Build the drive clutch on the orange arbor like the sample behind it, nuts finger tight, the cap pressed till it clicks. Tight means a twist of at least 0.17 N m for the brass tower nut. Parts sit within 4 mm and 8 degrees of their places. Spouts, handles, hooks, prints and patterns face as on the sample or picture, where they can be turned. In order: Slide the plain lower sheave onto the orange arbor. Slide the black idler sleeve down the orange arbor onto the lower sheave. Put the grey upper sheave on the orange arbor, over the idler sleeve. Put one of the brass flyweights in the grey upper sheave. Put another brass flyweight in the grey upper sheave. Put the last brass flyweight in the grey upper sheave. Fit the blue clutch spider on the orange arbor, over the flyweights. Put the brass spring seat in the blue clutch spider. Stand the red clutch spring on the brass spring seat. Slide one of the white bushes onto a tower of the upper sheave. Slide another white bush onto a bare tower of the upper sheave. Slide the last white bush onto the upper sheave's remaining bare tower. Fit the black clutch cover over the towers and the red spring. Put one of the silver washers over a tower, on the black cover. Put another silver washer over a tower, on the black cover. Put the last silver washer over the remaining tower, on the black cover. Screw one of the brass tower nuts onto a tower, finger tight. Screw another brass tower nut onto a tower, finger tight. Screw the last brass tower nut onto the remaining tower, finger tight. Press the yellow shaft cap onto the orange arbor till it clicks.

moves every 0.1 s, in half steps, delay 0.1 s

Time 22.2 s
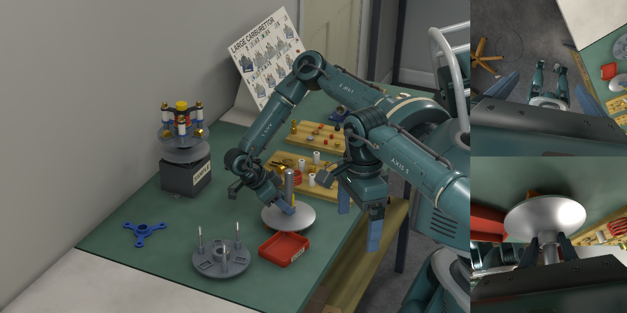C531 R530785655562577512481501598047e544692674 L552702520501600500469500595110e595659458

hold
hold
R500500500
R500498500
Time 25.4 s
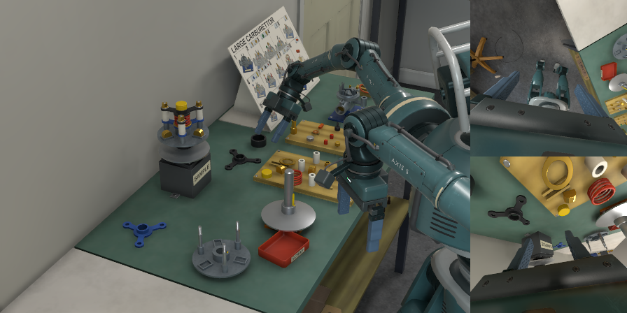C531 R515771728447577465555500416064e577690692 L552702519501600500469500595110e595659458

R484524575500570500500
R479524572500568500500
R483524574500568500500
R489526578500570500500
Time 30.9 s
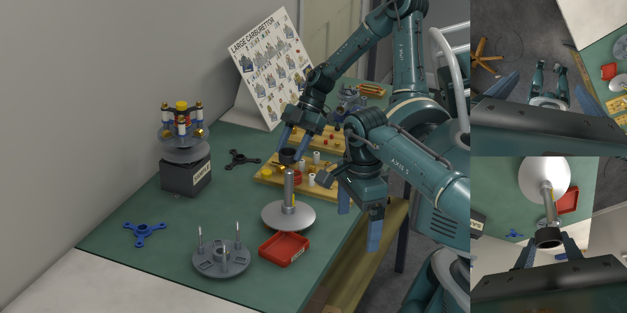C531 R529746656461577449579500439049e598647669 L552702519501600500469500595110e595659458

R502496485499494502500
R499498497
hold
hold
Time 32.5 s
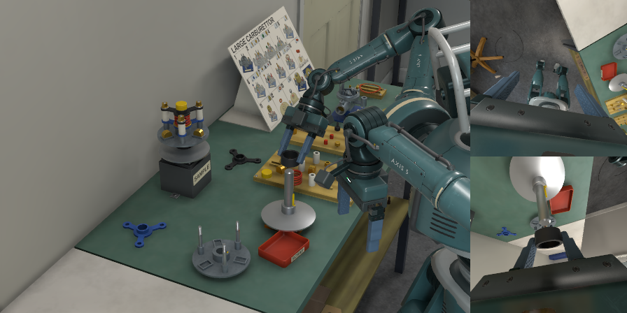C531 R529746654461576448580501441049e619671684 L552702520501600500469500595110e595659458

R500500500e524564522
R500500500e522568518
Re518572516
Re519578514
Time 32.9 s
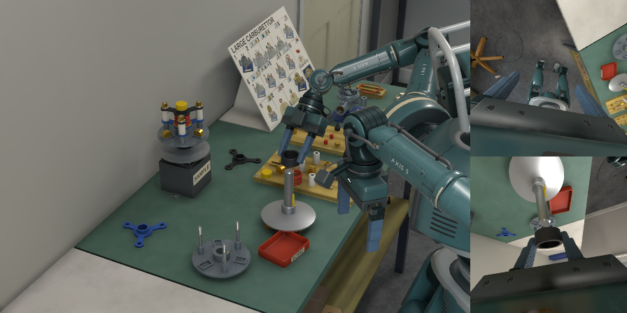C531 R529746654462577448580500441049e623685688 L552702520501600500469500595110e595659458

Re514576511
R500502500e506580509
Re506576506
hold
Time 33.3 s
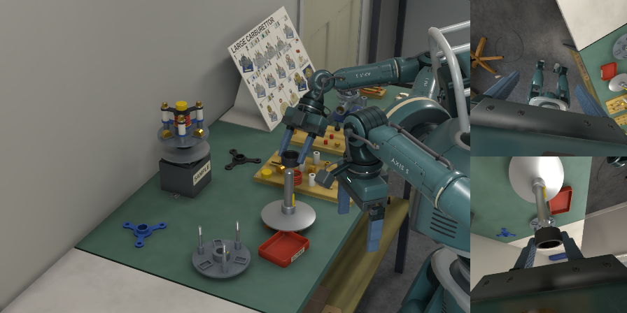C531 R529746654462577448580500440049e625702690 L552702520500600500469500595110e595658458

hold
hold
R498516499
R497536498501500503500
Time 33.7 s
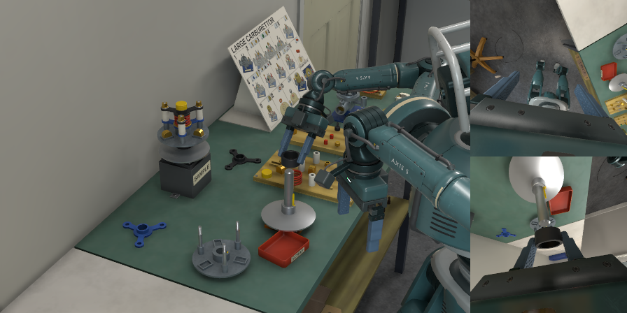C531 R529747654462577448580500441049e625703690 L552702519501600500469500595110e595659458

R496550500
R498558499502502501500
R500562500
R500562500500500500500e492512505
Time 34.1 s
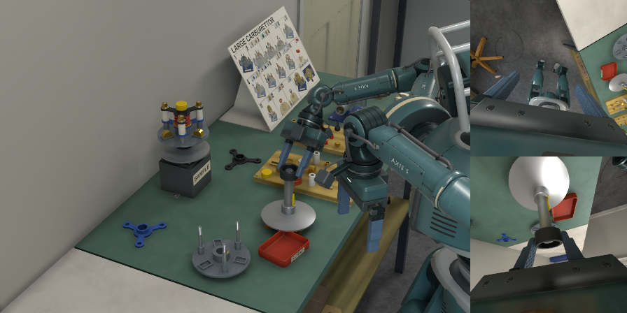C531 R528759653461577449580501440049e624704690 L552702520501600500469500595110e595659458

R500562500e488518504 Le500504500
R500560500
R502558501
R500552500
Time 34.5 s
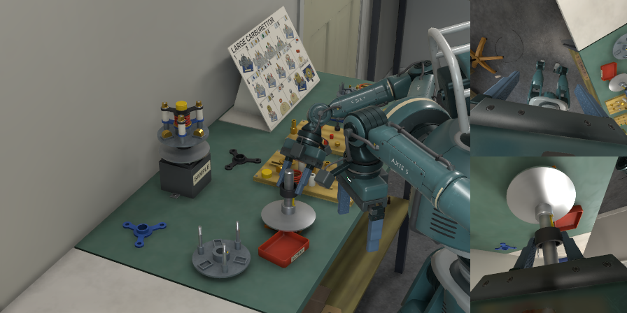C531 R528773653461577449580501440049e621707691 L552702520501600500469500595110e595659458

R500540500
R500528500
R500524500
R500526500
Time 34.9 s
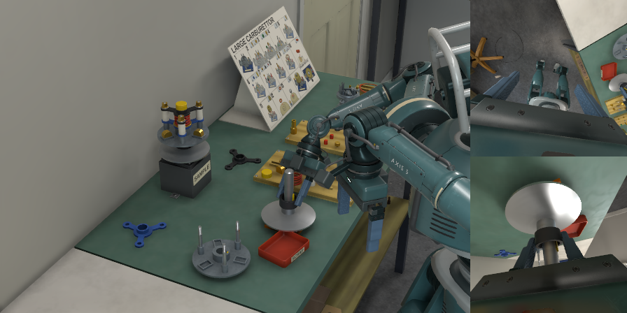C531 R528780653461577449580501440049e619708692 L552702520501600500469500595110e595659458

R500524500
R500520500e497510501
Re503510499
hold
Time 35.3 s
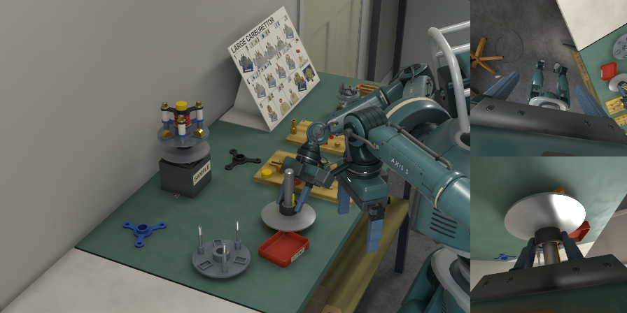C531 R528784653461576449580501440049e618710692 L552702520500600500469500595110e595659458

hold
hold
R500502500500500500513
hold
hold
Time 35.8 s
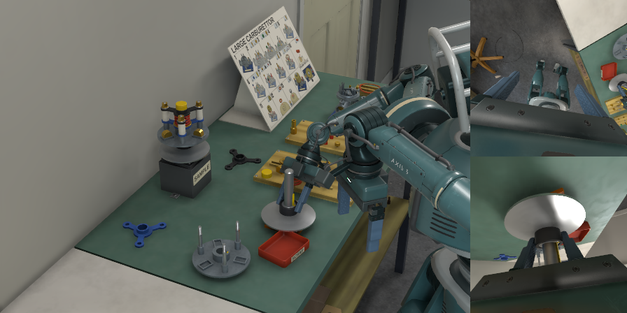C531 R528785653461577449580501440054e618710692 L552702520501600500469500595110e595659458

hold
R500490500
R500472500
R499448497
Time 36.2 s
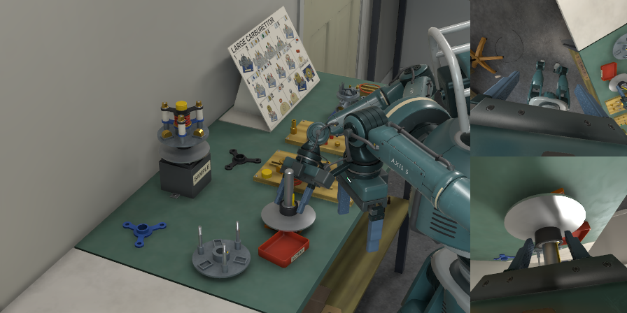C531 R528783653461577449580501440062e618709692 L552702520501600500469500595110e595659458

R496424495501498498500
R493408493504496498500e508480498
R490404489505492496500e500484500 Le500500500
R484410483506490494500e481484505
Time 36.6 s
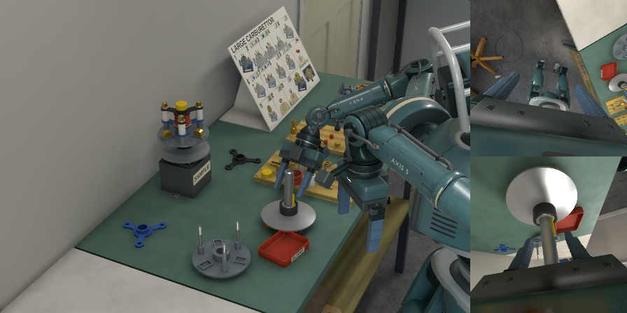C531 R527766652463578450581501442062e620705692 L552702520501600500469500595110e595659458

R476422474509486494500e458486511
R463452461514480492500e423488518
R448492447521470489500e380494520
R436518440526464488500
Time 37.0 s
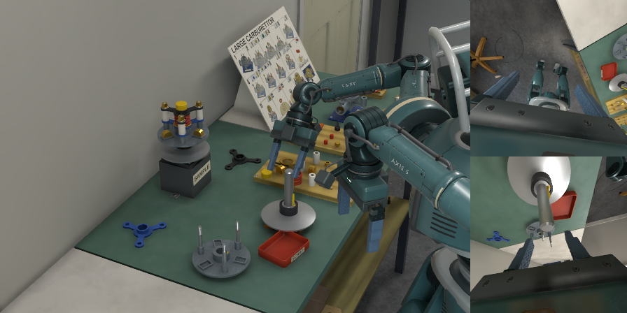C531 R521753646473584453588501453062e603702695 L552702519500600500469500595110e595659458

R431528436529464487500
R433528437530464490500
R433526437529464495500
R433524437530462497500
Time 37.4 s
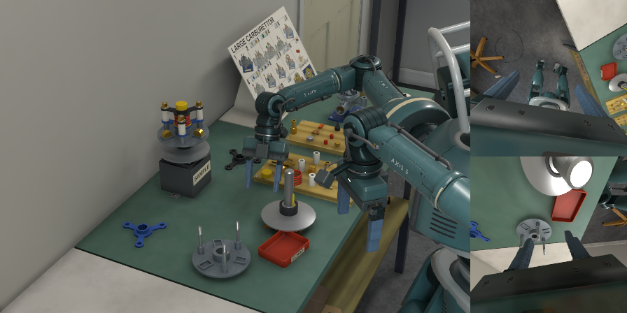C531 R507758632492594467598501479062e570705691 L552702520500600500469500595110e595659458

R430524438530462497500
R431524441531464500500e381514427
R432522442529466502500
R442516450524472503500
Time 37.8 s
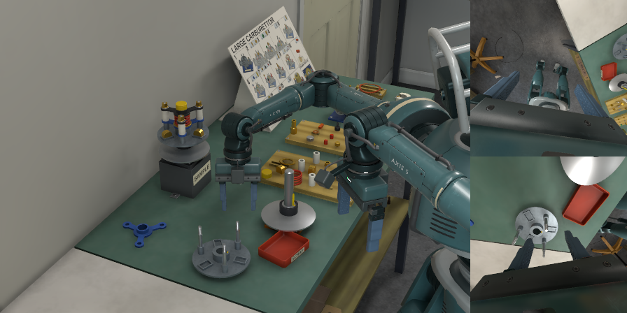C531 R492763619500599489600501506062e544709676 L551702520501600500469500595110e595659458

R459514463518478502500
R477508481511488502500
R491502492503496502500
R498500499
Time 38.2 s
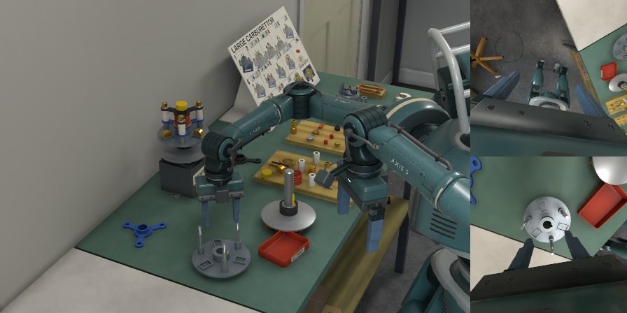C531 R484766612500600500598500519062e536709667 L552702519501600500469500595110e595659458

hold
hold
R500518500500500500497
R500538500
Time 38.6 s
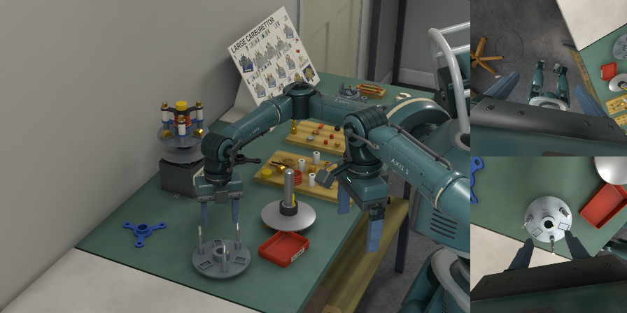C531 R484766612499600500598501520062e536710667 L552702520501600500469500595110e595659458

R498564499
R498582499
R500582500
R500568500
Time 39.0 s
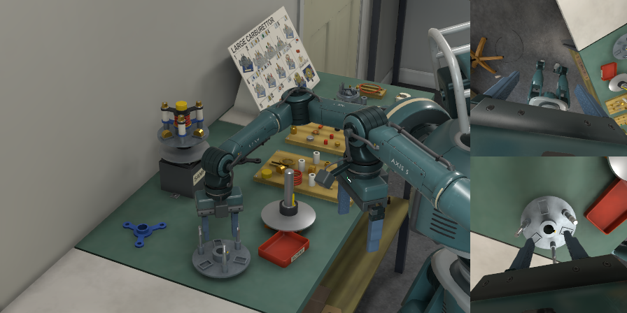C531 R484781612500600500598500520059e535715666 L552702520501600500469500595110e595659458

R499548502
R500530500
R500514500
hold
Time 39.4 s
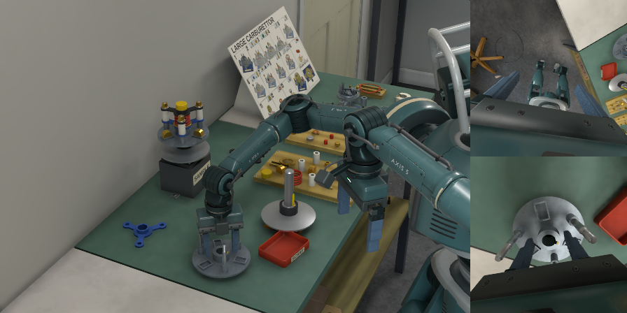C531 R484790612500600500598500520059e535718665 L552702520501600500469500595110e595659458

hold
R500498500500500500460
R500500500500500500460
R500500500500500500460
R500500500500500500460
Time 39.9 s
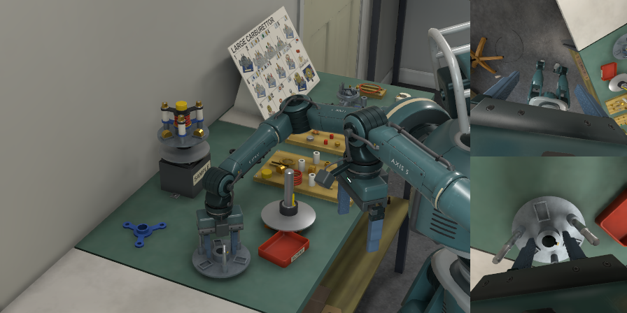C531 R484790612499600500598501520045e535718665 L552702520501600500469500595110e595659458

R500500500500500500460
R500500500499500502490
R500496500500500500490
R500482500500500500490
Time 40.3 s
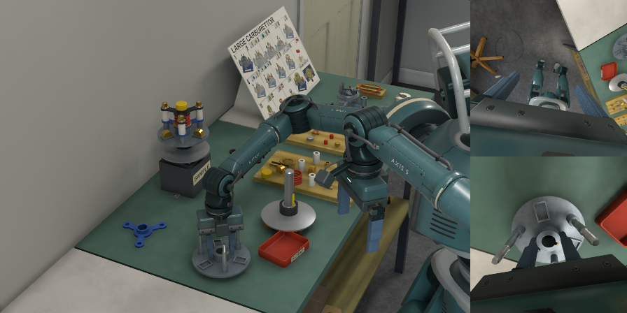C531 R484790612499600500598501520043e535718665 L552702520501600500469500595110e595659458

R502462501
R510434511
R524412522499502502500
R537410535500504500500e537460546
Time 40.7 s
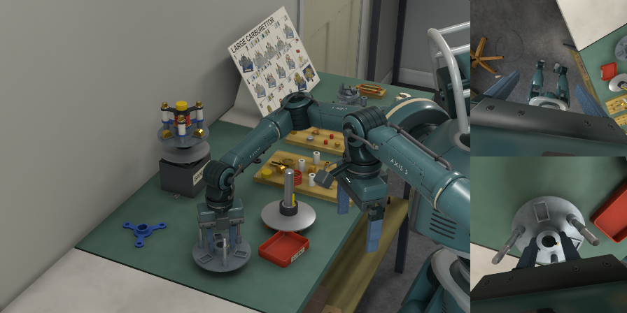C531 R485781614499600500598501520043e538714670 L551702519501600500469500595110e595659458

R548416544500504500500
R553422547500504500500
R553422547500504500500
R552424549500504500500
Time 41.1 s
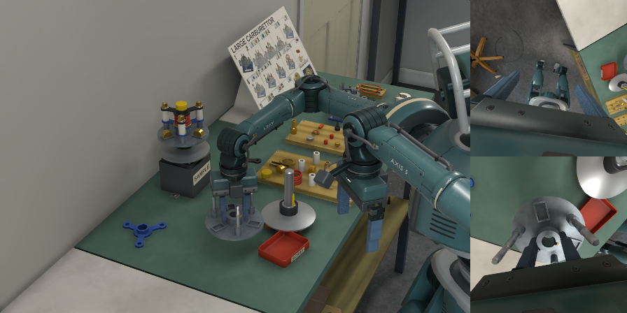C531 R495764623499600500599501517043e549707680 L551702520501600500469500595110e595659458

R554424550500504500500
R557428552500506500500
R561436554501506498500
R565448559501506498500
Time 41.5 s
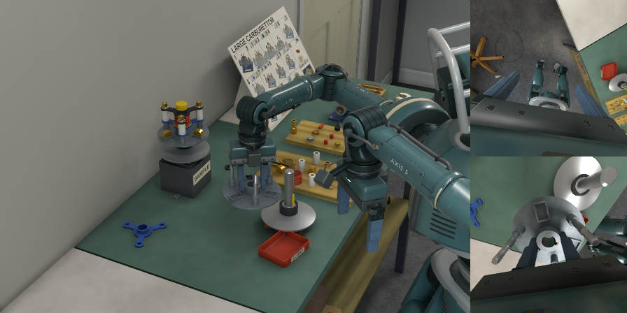C531 R507749634499600500599501513043e563705688 L551702520501600500469500595110e595659458

R569458564500506500500
R572470566500506500500
R569482564500506500500
R554490550
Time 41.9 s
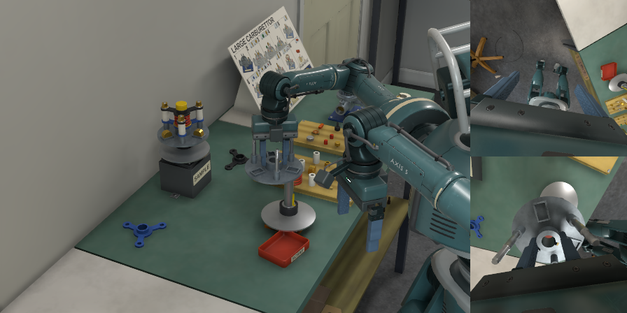C531 R522742648499600500600501508043e582705694 L552702520501600500469500595110e595659458

R537492535500504500500
R518494516
hold
hold
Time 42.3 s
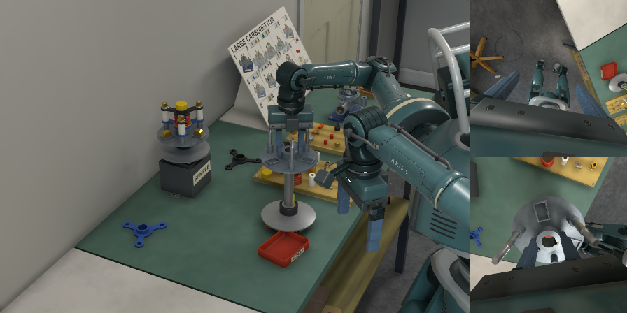C531 R529741654499600500600501506043e590705695 L552702520501600500469500595110e595659458

R500496500
R502500501
R502514501
R500528500
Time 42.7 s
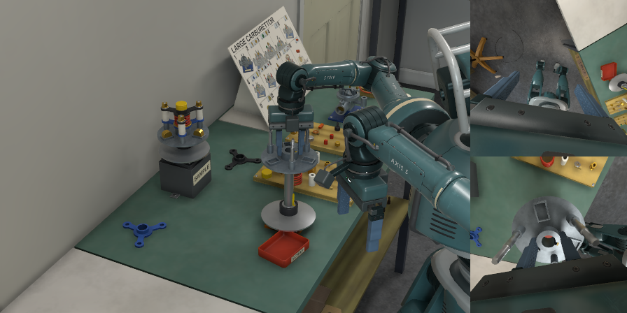C531 R529742654499600500600501506043e591705695 L551702520501600500469500595110e595659458

R500526500
R500522500
R500524500
R501532498499500497500e502504501 Le498500499
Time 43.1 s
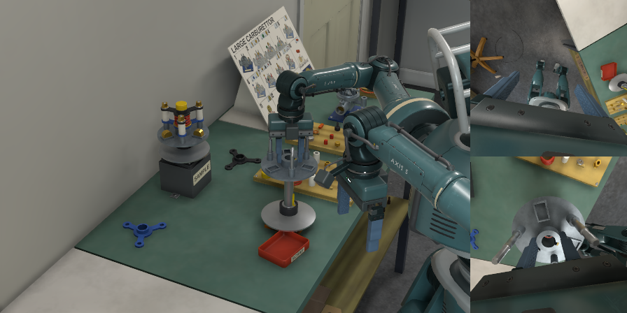C531 R529748654499600500600501506043e592704695 L551702520501600500469500595110e595659458

R501546498e503502502
R500556500500500500500e502500501
R502554501
R501546498
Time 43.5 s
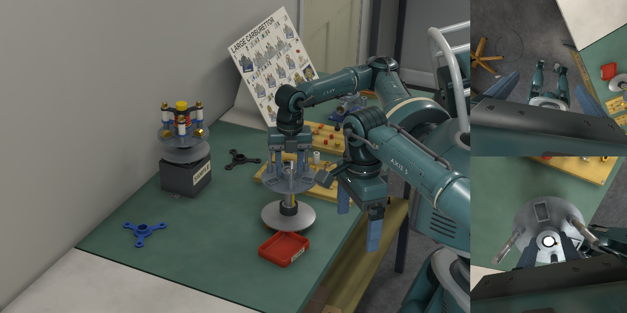C531 R529760654500600500600500506043e592704695 L551702520501600500469500595110e595659458

R501532498
R500520500
R500524500
R500534500
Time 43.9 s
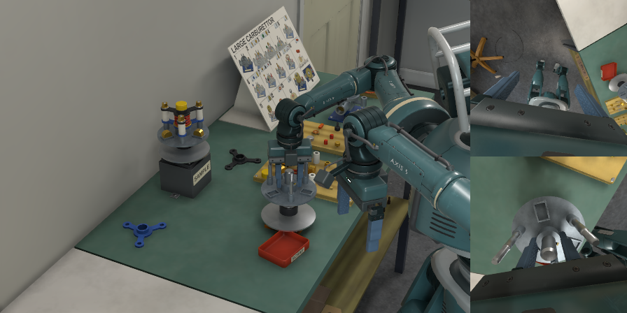C531 R529767654500600500600500506043e592704695 L551702520501600500469500595110e595659458

R500532500
R500522500
R501508498
hold
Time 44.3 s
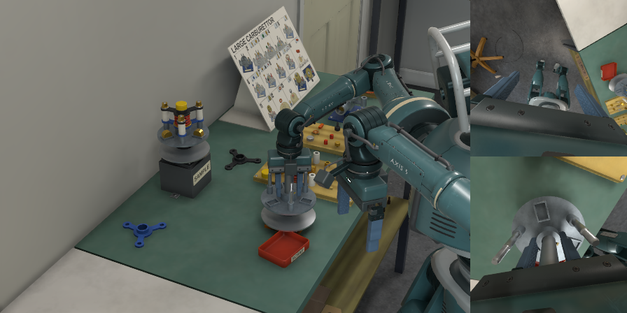C531 R528774654500600500600501506043e591703695 L552702520501600500469500595110e595659458

hold
hold
R502502501500500500514
hold
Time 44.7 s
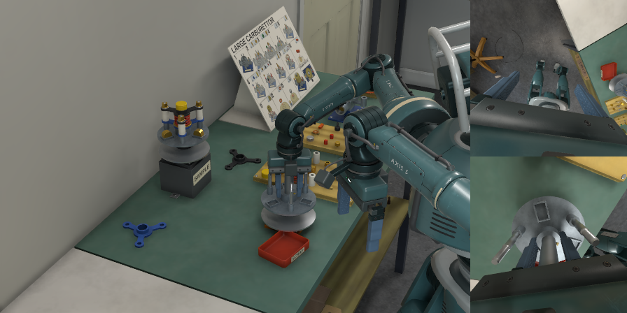C531 R529774654499600499600501506047e591703695 L552702520501600500469500595110e595659458

R500502500
hold
R500490500
R500472500
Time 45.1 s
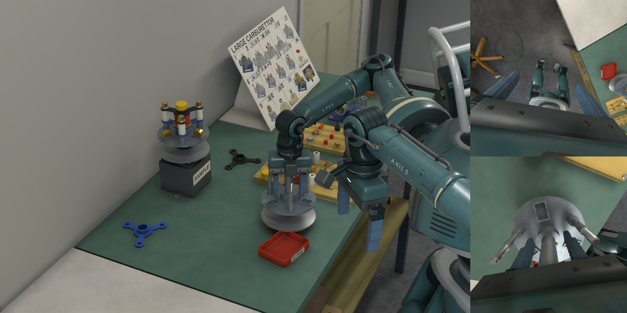C531 R529774654499600500600501506057e591703695 L552702520501600500469500595110e595659458

R500446500e509508501
R500420500e509512501
R505408508
R514408523501502498500
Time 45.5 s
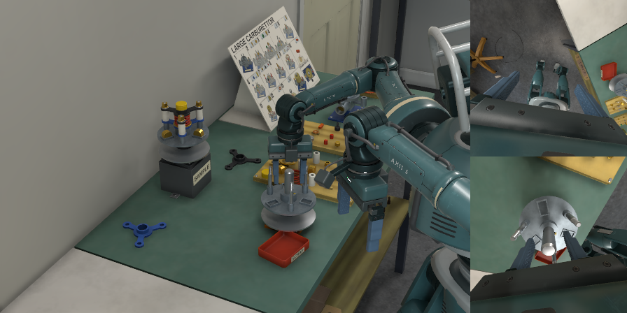C531 R529758655499600500600501506057e593705695 L552702520501600500469500595110e594659458

R528436543501506498500
R542478568500508500500
R550518583500510500500
R550542583500510500500e586504487
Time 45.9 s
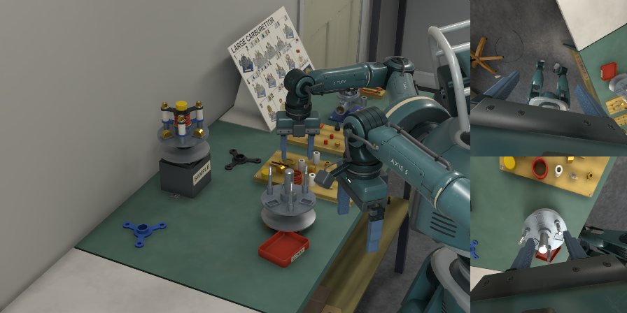C531 R537752668499600500600501500057e608705695 L552702520501600500469500595110e594659458

R546554578500508500500e575506485
R545560572501508498500e565506482 Le500502500
R545562572503510499500e556504481 Le498498499
R544562574502510501500e549504481
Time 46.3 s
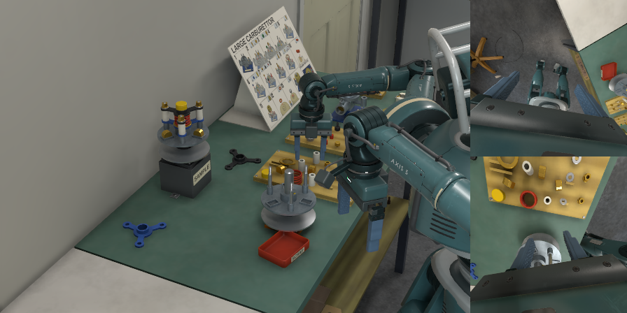C531 R547764684500600500600500494057e622706691 L552702520501600500469500595110e594659458

R543560571500508500500e541504483
R543558571500508500500e533506485
R538550561500508500500e523508489
R528538546502506501500e514506492
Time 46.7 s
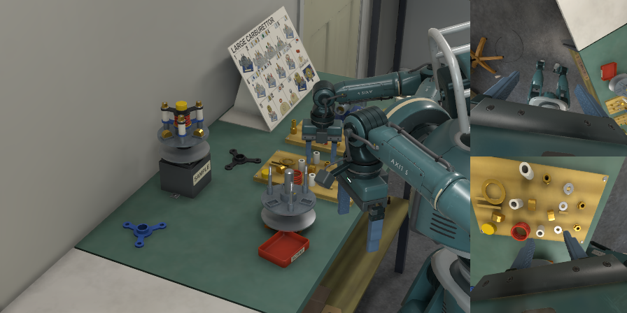C531 R556777699500600500599500488057e630708688 L552702520500600500469500595110e594659458

R516522527e508506495
R507508511
hold
hold
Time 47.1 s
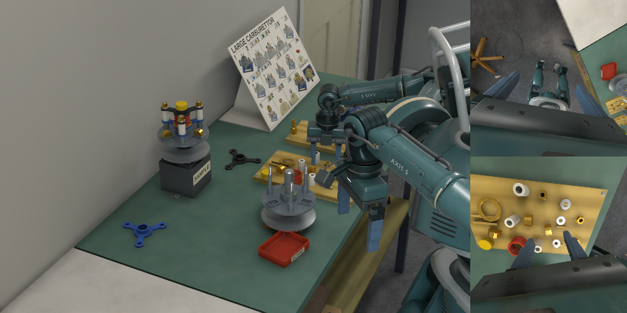C531 R558780703499600501599501487057e631708687 L552702520501600500469500595110e594659458

R498512499500500500473
R497526501500502500500
R497536501
R498538499
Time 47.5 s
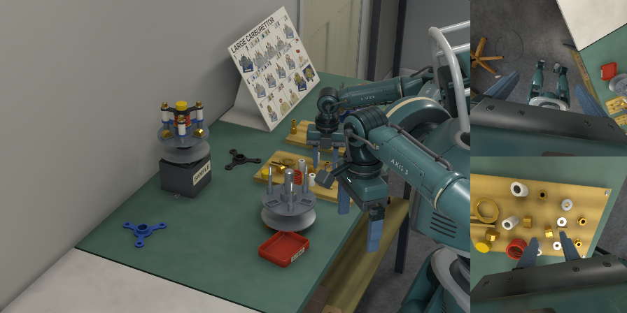C531 R558784703499600501599501486034e630709688 L552702520501600500469500595110e594659458

R500532500
R500522500e494512501
R500510500
hold
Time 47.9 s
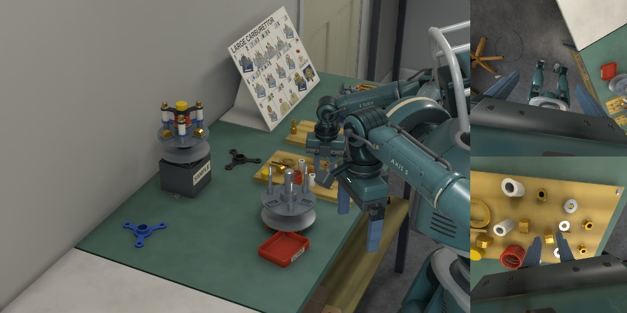C531 R558790703499600501599501486030e629711688 L552702520501600500469500595110e594659458

R500500500
hold
R500500500501500498479
hold
R500500500500500500500
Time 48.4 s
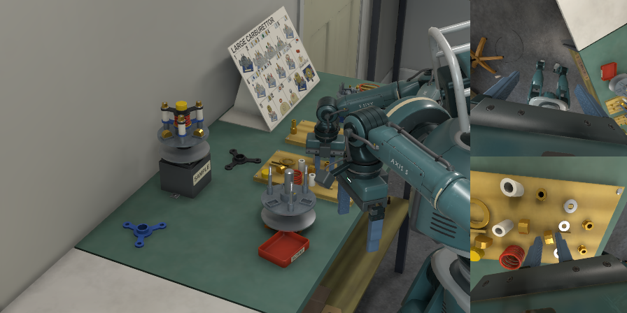C531 R558790703500600501599500486018e628711688 L552702520501600500469500595110e594659458

hold
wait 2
R500498500500500500494
R500484500
R498466499
